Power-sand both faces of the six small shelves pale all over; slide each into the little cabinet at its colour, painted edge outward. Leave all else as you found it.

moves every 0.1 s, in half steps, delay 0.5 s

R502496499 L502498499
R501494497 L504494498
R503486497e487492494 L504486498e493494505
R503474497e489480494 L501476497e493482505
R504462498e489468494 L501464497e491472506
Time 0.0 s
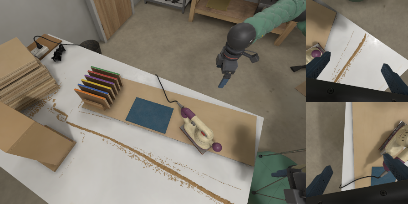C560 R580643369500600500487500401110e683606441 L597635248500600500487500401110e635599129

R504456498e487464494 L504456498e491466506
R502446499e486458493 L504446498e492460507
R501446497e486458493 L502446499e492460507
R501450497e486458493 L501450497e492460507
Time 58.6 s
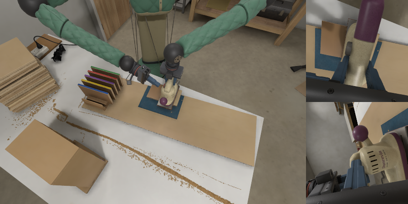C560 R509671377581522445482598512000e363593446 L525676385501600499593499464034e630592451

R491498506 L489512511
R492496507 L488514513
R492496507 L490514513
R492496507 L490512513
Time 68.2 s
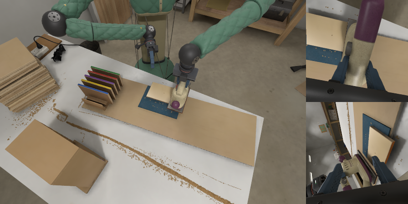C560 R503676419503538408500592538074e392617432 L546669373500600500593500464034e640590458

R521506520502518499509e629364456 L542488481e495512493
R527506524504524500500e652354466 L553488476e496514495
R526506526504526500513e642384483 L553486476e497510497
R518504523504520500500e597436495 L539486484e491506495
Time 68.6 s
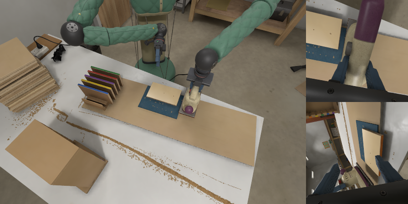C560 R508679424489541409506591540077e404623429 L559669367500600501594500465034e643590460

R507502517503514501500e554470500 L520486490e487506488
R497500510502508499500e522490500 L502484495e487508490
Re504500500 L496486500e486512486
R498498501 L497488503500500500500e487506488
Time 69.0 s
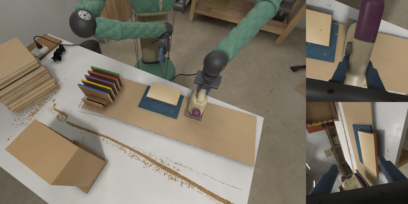C560 R514680428477542412512591541090e434596422 L569669362500600500594500465034e646591462

L502488504
hold
hold
hold
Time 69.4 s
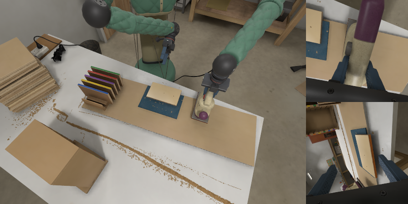C560 R516681431469543415515590541090e441591422 L573669360500600500594500465034e646591462

R494498502 L494486500
L494486500
hold
hold
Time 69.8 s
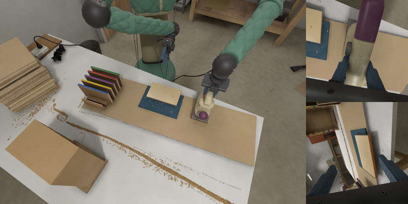C560 R516681430469544416516590541090e442591422 L573669360500600500594500465034e646590462

hold
hold
R497498503
hold
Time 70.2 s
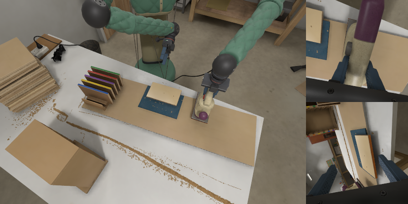C560 R515681430469544416516590541090e441591422 L573669360500600500594500465034e646590462

hold
hold
R503506492498500501500e515486500
R509516479496500502500e536474503
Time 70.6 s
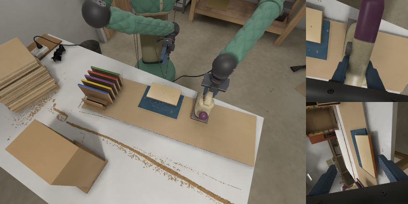C560 R515681430469544416516590541090e441591422 L573669360500600500594500465034e646590462

R518532458493500503500e546486503
R524544441491500504500e539514501
R528552430489500505500e537534500 L496486502
R525554429489500505500e542540502
R518546432491500504500
R511534437493500503500
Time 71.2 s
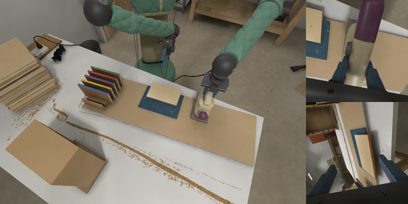C560 R516684428469543415515591540090e445589422 L573669360500600500594500465034e646591462

R497518445e488528498
R486506450e471522497
R479502453e471510497
R481498458e482502499
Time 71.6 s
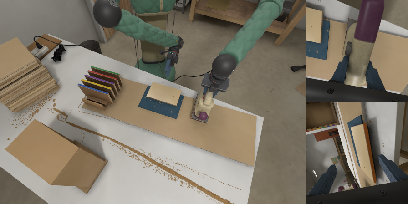C560 R523696412467534412512594532090e455594423 L573669360500600500594500465034e646590462

R487498473e491502499
R493498488499500498468
hold
R498494501500500500460
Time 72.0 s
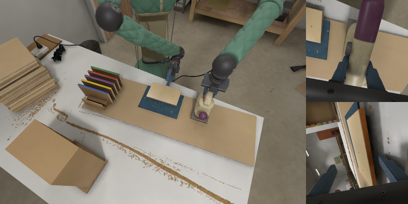C560 R522700399466531411511595529090e451597422 L573669360500600500594500465034e646590462

R498494501498500501460
R496492502498500501470
R497494503500500500500
hold
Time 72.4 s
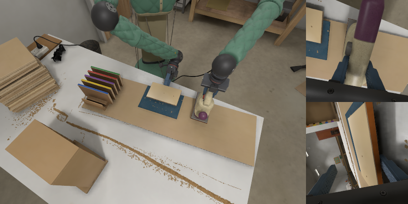C560 R520700394466531411511595529090e449596422 L573669360500600500594500465034e646590462

hold
R499496503500500500478
hold
R499494503
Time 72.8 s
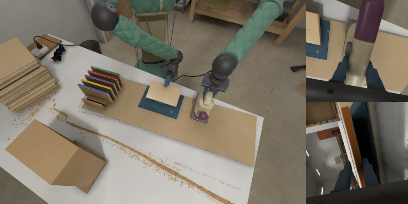C560 R520700394466531411511595529022e449595422 L573669360500600500594500465034e646590462

hold
hold
hold
hold
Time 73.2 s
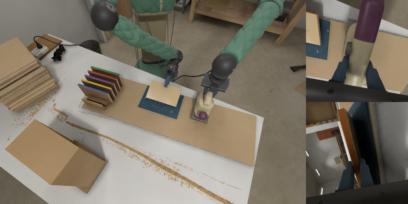C560 R520700394466531411511595529011e449595422 L573669360500600500594500465034e646590462

hold
hold
R499494503
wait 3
R498472505501496508500
R499448509505492517500
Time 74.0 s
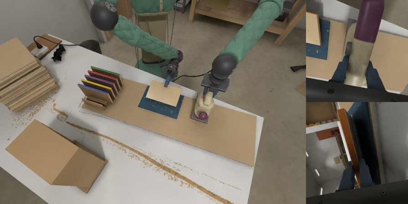C560 R520699394466532411511595530011e449595422 L573669360500600500594500465034e646590462

R502430510511488532500e525430507
R502428510518484549500e538412513
R501432508522478565500e549406519
R499438503527474578500e551402525
R499446503529472581500e560410530
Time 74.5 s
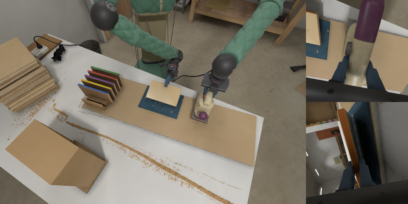C560 R520698394467531411508595530011e449593422 L573669360500600500594500465034e646590462

R498448501529472583500e559414534
R496456502529472583500e533444523
R497466503531472582500e516470513
R497478503529472581500e509490505
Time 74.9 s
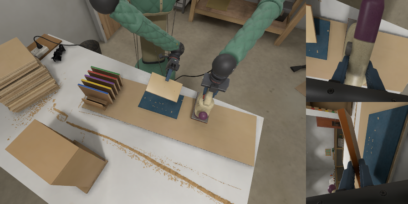C560 R521683396467531411465584542011e458568427 L573669360500600500594500465034e646590462

R498488501530470585500e509502501
R499506503530470585500e506522493
R499516503530470585500e504534488
R498534505529472583500e506552483
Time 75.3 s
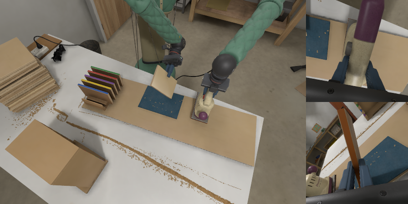C560 R521673396467531411417536544011e465553432 L573669360500600500594500465034e646590462

R497544503529472583500e507562480
R499552503529470583500e507568480
R497554503529470581500e503568481
R498556505529472581500e506572483
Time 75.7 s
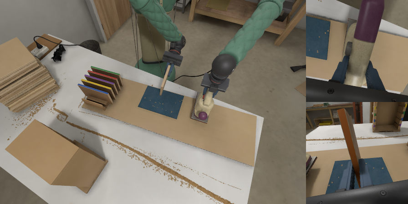C560 R521673395467531411408470524011e466553432 L573669360500600500594500465034e646590462

R498552505527476571500e505568485
R499546503518482551500e501566487
R497542503512488534500e492566486
R497532503e498556490
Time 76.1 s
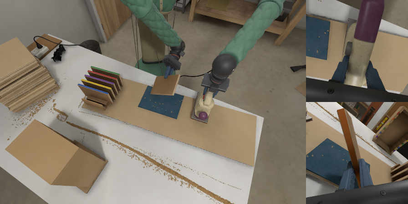C560 R521684395467531411441419494011e467565429 L573669360500600500594500465034e646590462

R498524501502498504512e502538495
R499512503
R498502501500500500540
R497496499500500500530
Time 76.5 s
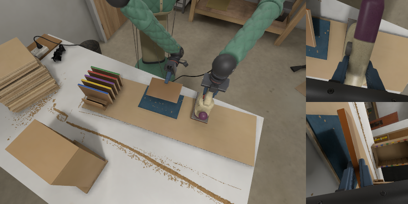C560 R521695396467531411485405473011e466577426 L573669360500600500594500465034e646590462

R496496500500500500539
R496496500
R497496499500500500515
R500494506
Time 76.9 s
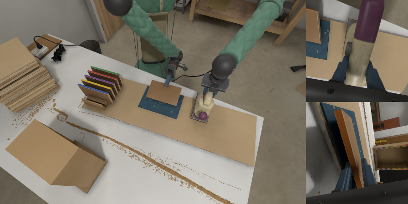C560 R521700396467531411489405471034e466580426 L573669360500600500594500465034e646591462

R506494519
R515490542
R526486559
R543478564502500499500
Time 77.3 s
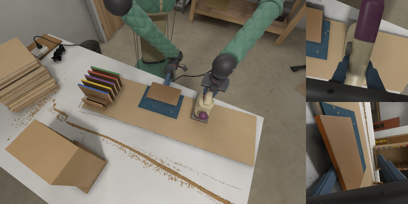C560 R520700395467531411489405470090e466580426 L573669360500600500594500465034e646591462

R556472564504500498500
R564466562506502498500
R564464558507502497500
R554468547506500498500
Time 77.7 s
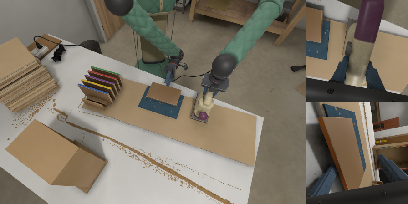C560 R523699400467532411489405470090e469580426 L573669360500600500594500465034e646591462

R540476535
R524484523501500497500
R511490511
R500494504
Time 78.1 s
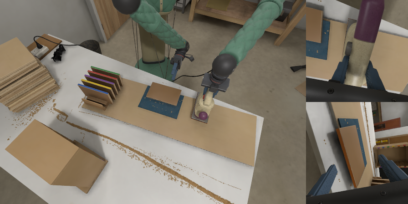C560 R536693414467535412488406467090e478579429 L573669360500600500594500465034e646591462

hold
hold
hold
R491494499500496500496 L490486508
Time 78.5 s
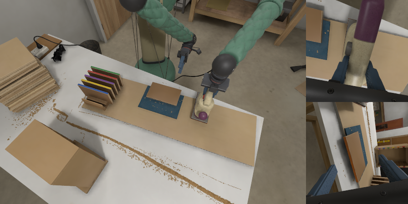C560 R543689420468537413487407465090e481579430 L573669360500600500594500465034e645591462

R479490491498488501480 L481488512
R451480475496472500500 L463488521
R424470462496456500475 L448486532
R405460452494446500500 L430486541
R397456449494440500479 L420486548e475506480
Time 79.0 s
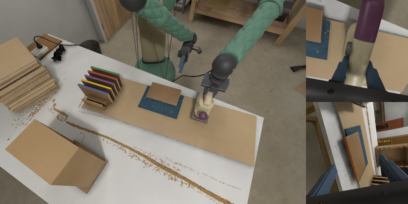C560 R544689420468538413487407465090e481579430 L573669360500600500594500465034e646591462

R414464459496448500500e365446496 L429488544e475504480
R438472469496458500500e337498486 L445488535e475502482
R451478470496464500500e318530487 L456492529e475504482
R456478466496462500486e311536501 L454492530e475506482
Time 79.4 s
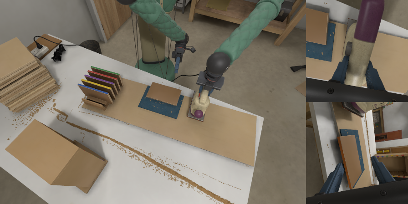C560 R532685413490535407495406465048e466563430 L565669365500600500594500465034e644590461

R468476457497456497500e314536515 L447490534e472506483
R478476451494450496493e327532527 L440488539e469504478
R495474439493444494500e339548533 L441492537e469506476
R514478428493438494500e339584535 L449500534e467512477
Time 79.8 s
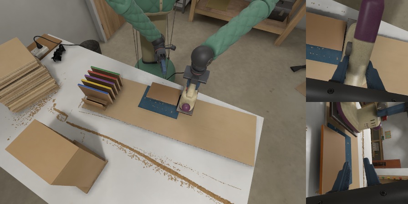C560 R517679406520532407506405469028e444555429 L552669372500600500594500465034e642590459

R526480427494442496495e361614530 L462510524e469516482
R532486435494452496500e399630523 L477518513e477518481
R538490450497468497500e445620509 L490520508e479522485
R545494467e493584492 L500518504e482522488
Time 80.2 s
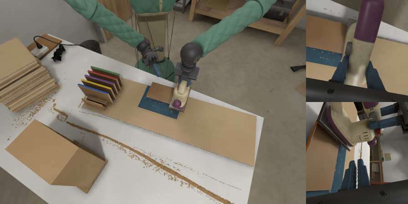C560 R510674395552528419515404476004e397562434 L539669380500600500594500465034e637589456

R547492483499496498500e525544481 L504512505e488518492
R539492491 L506508504e488514492
R525496492 Le488516492
R515498494 L501508502
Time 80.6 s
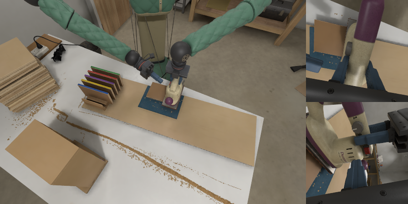C560 R515672380579523444519403487000e374583440 L532675384500600500594500465034e634592454

R510498487
R505498476
R504498472
hold
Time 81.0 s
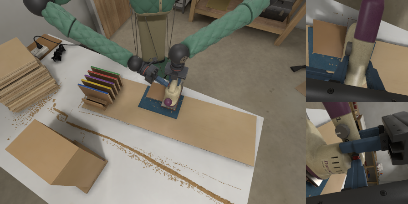C560 R522671377581522447519403488000e377587438 L532676384500600499594500465034e634593454

R498498494
R478498505
R471498508
R481494508
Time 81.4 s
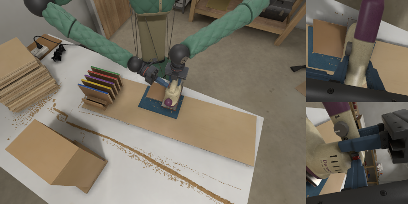C560 R521671374582522447519403488000e377589438 L532676383500600499594499466035e634593453

hold
R502494504
hold
hold
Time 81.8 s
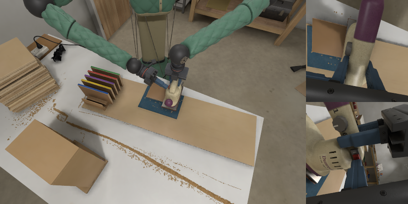C560 R519671374582522447519403488000e373590440 L532676383501600499594499466034e634592453

hold
hold
hold
hold
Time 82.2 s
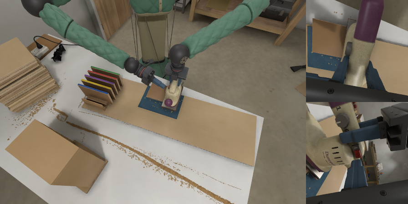C560 R517671374582522447519403488000e372589440 L532676383501600499594499466034e634592453

hold
hold
hold
hold
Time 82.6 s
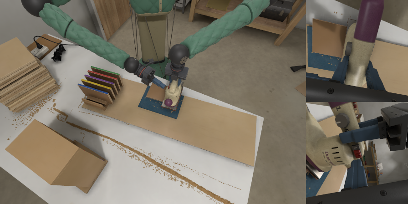C560 R517671375582522447519403488000e372589440 L532676383501600499594499466034e634592453

hold
hold
hold
hold
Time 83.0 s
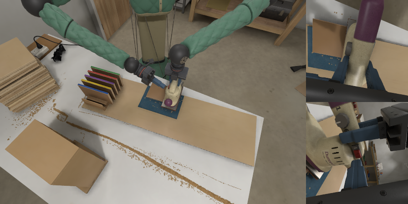C560 R517671375582522447519403488000e372589440 L532676383501600499594499466034e634592453

hold
hold
hold
hold
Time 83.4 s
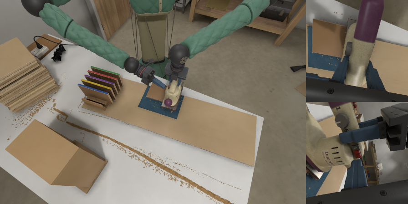C560 R517671375582522447519403488000e372589440 L532676383501600499594499466034e634592453

hold
hold
hold
hold
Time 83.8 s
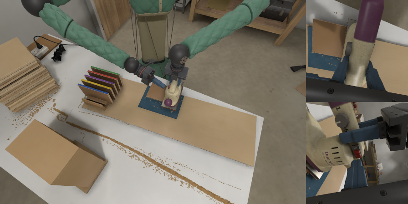C560 R517671375582522447519403488000e372589440 L532676383501600499594499466034e634592453

hold
hold
hold
hold
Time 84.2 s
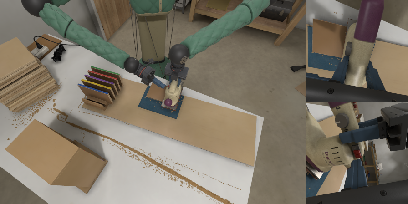C560 R517671375582522447519403488000e372589440 L532676383501600499594499465034e634592453

R503498503
hold
hold
hold
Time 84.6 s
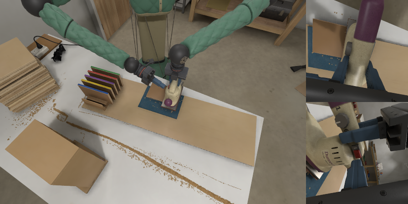C560 R517671375582522447519403488000e372589440 L532676383501600499594499465034e634592453

hold
hold
hold
R499496503 L500508506
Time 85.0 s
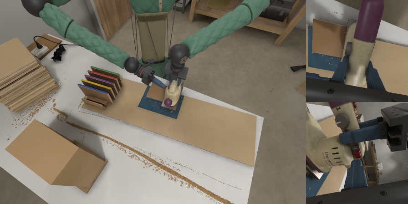C560 R517671375582522447519403488000e373589440 L532676383501600499594499465034e634592453

R495496504 L499508507
R494496507 L495508509
R492496507 L491508510
R491496506 L489508511
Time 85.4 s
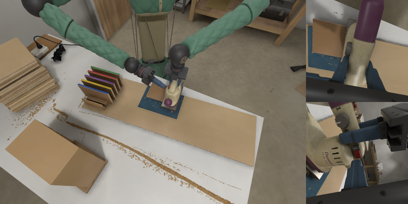C560 R517671375582522447519403488000e373589440 L532676383501600499594499465034e634592453

R490498506 L491508510
R490498506 L491508510
R490496506 L489508511
R491496506 L490508508
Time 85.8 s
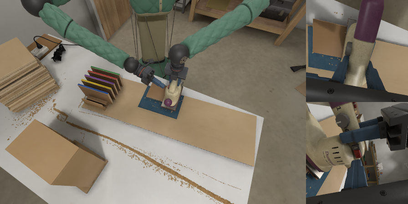C560 R516671375582522447519403488000e371589441 L531676384501600499594499465034e633592453

R494496507 L489508511
R492496507 L489508511
R492496507 L491508510
R491498506 L489508511
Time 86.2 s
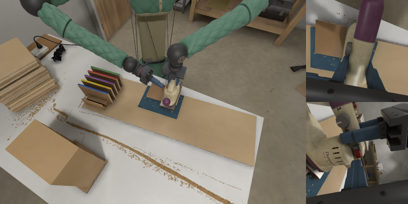C560 R514671376582522447519403488000e369589442 L529676384501600499594499465034e632592452

R491498506 L489508511
R491496506 L489508511
R492496507 L491508510
R492496507 L489508511
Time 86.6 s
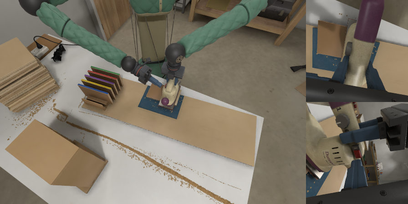C560 R512671377582522447519403488000e367590443 L527676385501600499594499465034e631592452

R492496507 L489508511
R491496506 L489508511
R491498506 L489508511
R490498506 L489508511
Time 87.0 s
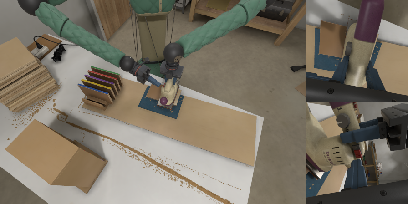C560 R510671378582522447519403488000e365590445 L525676386501600499594499465034e630593451

R490496508 L491508510
R492496507 L489508511
R494496507 L487508512
R494498507 L488508513e483512490
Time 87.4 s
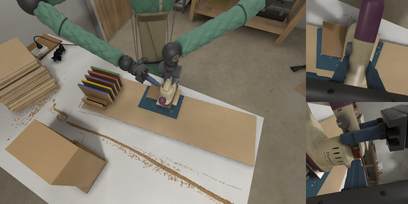C560 R508671378582522447519403488000e363590446 L523676386501600499594499465034e629593450

R492496507 L489508511e483514490
R491496506 L489508511e483516490
R491498506 L491508510e483516490
R492498507 L491508510e483516490
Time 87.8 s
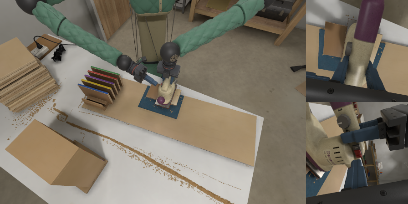C560 R506671379582522447519403488000e361591447 L521676387501600499594499465034e628593450

R492496507 L492508512e483516490
R492496507 L492508512e486516493
R494496507e500510500 L491508510e483518490
R494498507 L491508510e483520490
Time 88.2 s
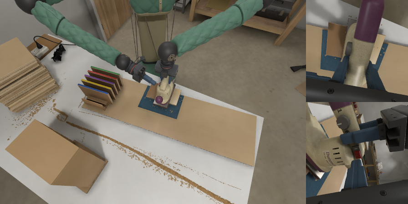C560 R504671380582522447519403488000e359591449 L519676388501600499594499465034e626592449

R493492505 L493508509e483516490
R492502507 L492508512e486516493
R491498506 L490508513e486516493
R491496506 L489508511e483520490
